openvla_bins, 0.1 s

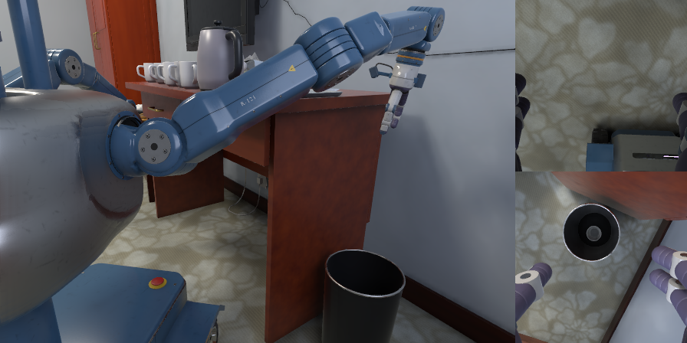R 331 -120 780, -16 90 40, 49 -28 83, 90, tips 0 -54 146, 12 53 147, -12 53 147. L -512 -18 1239, -1 95 31, 99 6 -15, 126, tips 0 75 145, 12 -74 147, -12 -74 147. Camera 825, 1 -95 -32

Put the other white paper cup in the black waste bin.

125 109 125 130 130 121 182 128 128 128 128 128 128 128 128 128 128 128 128 128 128 128 255 128 128 128 128 128 128 128 128 128
